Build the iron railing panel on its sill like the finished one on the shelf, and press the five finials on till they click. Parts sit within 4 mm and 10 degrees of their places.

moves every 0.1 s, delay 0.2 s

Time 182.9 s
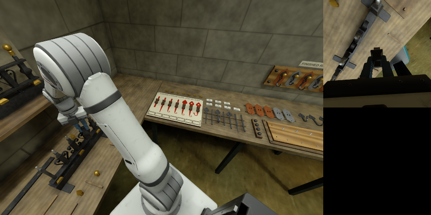C544 R398635340508600495589495545019e460526301

R471469449498475502500
R470472450499475502500
R467476452500474504500
R465481455500475506500
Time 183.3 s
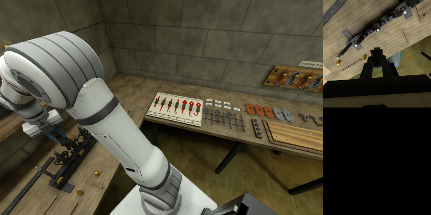C544 R387622318508600496566497575019e461523290

R469490463501480506500
R476498473501485505500
R485505484500491503500
R493508493500496501500
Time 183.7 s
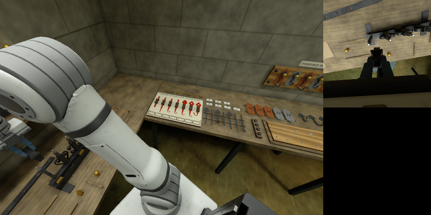C544 R373614299502600499536500593019e459523283

R498506499
hold
hold
R501499500
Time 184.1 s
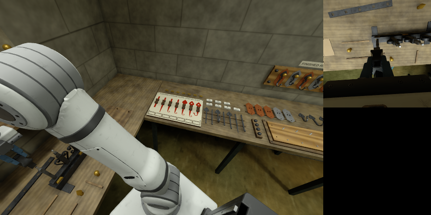C544 R369617294500600500527500596019e456525282

R500500500
R500504501
R500507501
R500508501
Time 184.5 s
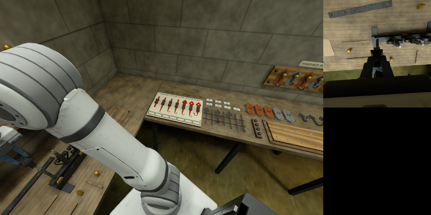C544 R369617295500600500528500596019e456525282

R501507500
R501507500
R500508500
R500511500
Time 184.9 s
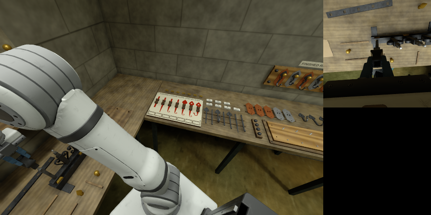C544 R369621295500600500528500596019e455525282

R500513500
R500514500
R501515500
R501518500
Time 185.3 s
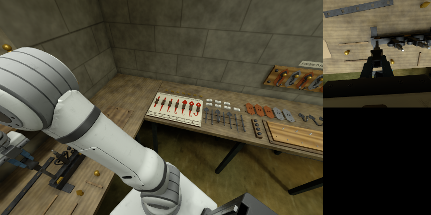C544 R369626295500600500528500596019e453526282

R500521500
R500524500
R500526499
R501526499
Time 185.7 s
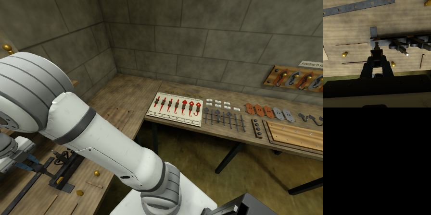C544 R369635295500600500528500596019e450528283

R501525500
R501523500
R500521500
R500519500
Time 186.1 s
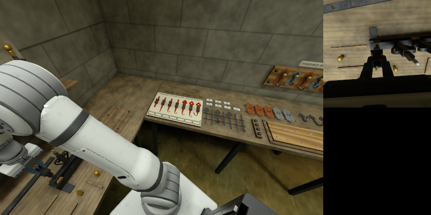C544 R370646295500600500528500596019e445531284

R500515500
R501510500
R501506500
hold
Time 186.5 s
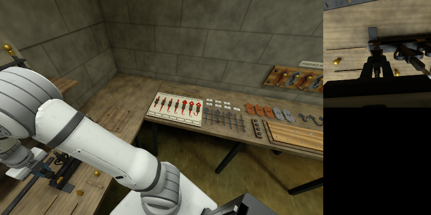C544 R370654295500600500528500596019e440535284

R500501500
hold
hold
R500499500
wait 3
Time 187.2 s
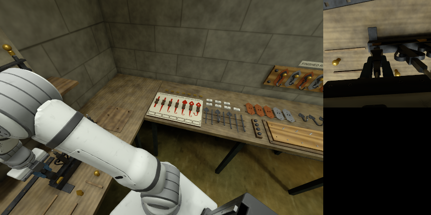C544 R370655295500600500528500596019e440535285

R500500500500500500512
hold
hold
hold
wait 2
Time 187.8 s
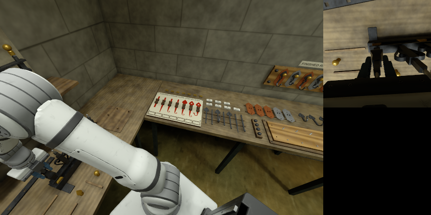C544 R369655295500600500528500596031e440535285

R500498500
R500493500
R500484500
R501471500
R501463500
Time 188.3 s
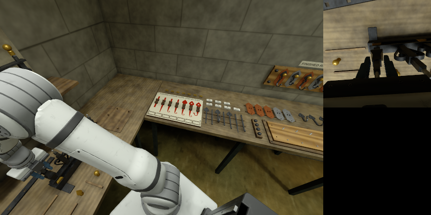C544 R370654295500600500528500596031e440535285

R501462500
R496468500501501500522
R486481503503504502500
R474497502505509504500
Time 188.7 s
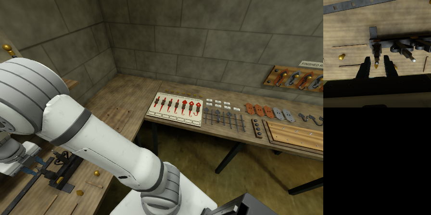C544 R370640295500600500528500596031e447530283

R465515497506518505500
R463528490504525507500
R467538483501531508500
R474543479498535508500
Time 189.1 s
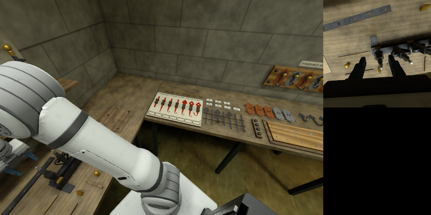C544 R360638295495600506542496591053e443532282

R479547479496536508500
R482550482494535508500
R485551486493535507500
R486550489492535505500
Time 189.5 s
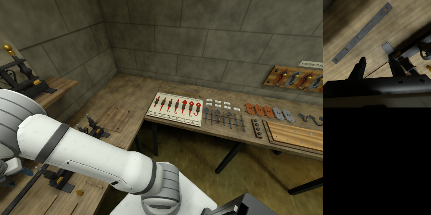C544 R348656287489599509580503560053e430543279

R484546493492535502500
R483540497492533499500
R481530500493527496500
R482521502495519496500
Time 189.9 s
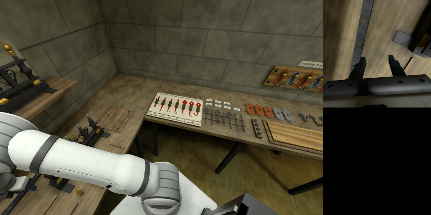C544 R341677282487599506599512511053e419556278

R486512503498510498500
R491506502
R496502501500500500500
hold
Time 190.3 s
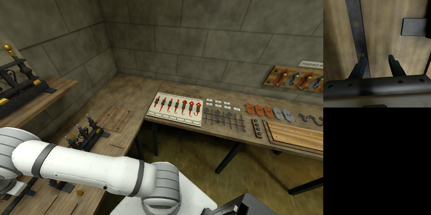C544 R334687282493600502598507480053e411570279

hold
hold
R496500501
R491501503
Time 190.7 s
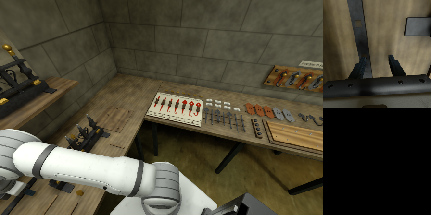C544 R333688283493600502598507480053e410571279

R487502504
R485503505
R486503505500501500500
R489504504
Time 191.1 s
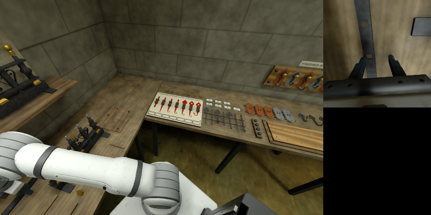C544 R329688284493600502598507480053e409574280

R494505502
R498507501
R499506500
R500505500
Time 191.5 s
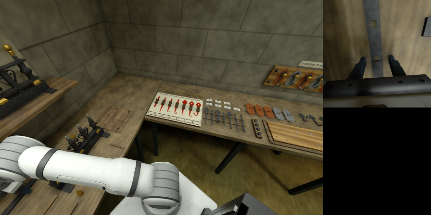C544 R325691285494600502598507479053e407580281

hold
R501502500500500500460
R500502500500500500460
R500502500500500500460
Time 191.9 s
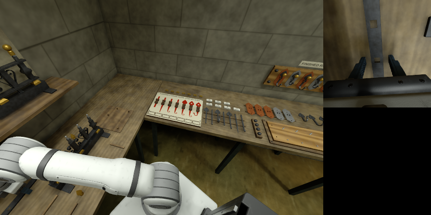C544 R324692285493600502598507479053e406582281

R499502500500500501460
R499501500500500501462
R500501500
hold
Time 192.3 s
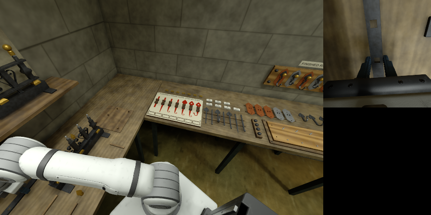C544 R324692285493600501598507479028e406582281

hold
R500496500
R501492500
R503490500501500502500
R506489499501500504500
R512489497501500506500
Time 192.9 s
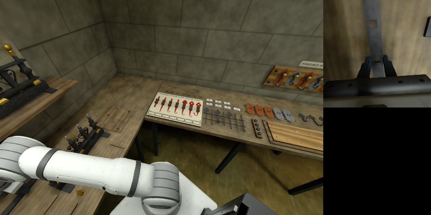C544 R325691285493600501598507479028e407580281

R518486496502501508500
R524476496502502508500
R528465497501504507500
R530454500499506504500
